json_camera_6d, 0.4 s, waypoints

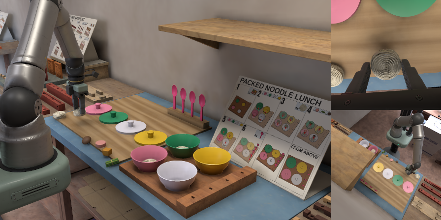R -375 -4 1623, 1 93 36, 62 28 -73, 52. Base. Camera 650, -2 -93 -36
{"arm": {"position": [-0.375, -0.004, 1.623], "rotation": [0.782, -0.231, 0.579, 0.623, 0.278, -0.731], "gripper": 0.052}, "base": [0.000, 0.000, 0.000]}

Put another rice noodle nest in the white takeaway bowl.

{"arm": {"position": [-0.284, 0.020, 1.508], "rotation": [0.782, -0.237, 0.577, 0.623, 0.273, -0.733], "gripper": 0.048}, "base": [0.000, 0.000, 0.000]}
